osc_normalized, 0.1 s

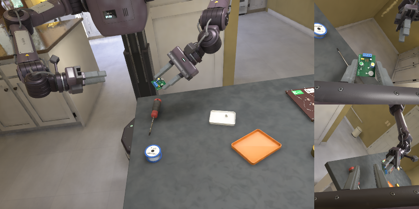R 529 -3 207, -50 83 -24, 44 48 76, 30. L 546 213 170, 21 -83 -51, -65 -51 57, 39. Camera 1172 293 537, -79 -14 -59, -6 99 -16

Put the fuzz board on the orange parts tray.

[-0.001, -0.006, 0.001, 0.000, 0.000, 0.000, 0.45, 0.056, 0.078, -0.026, 0.051, 0.006, 0.097, 0.43]
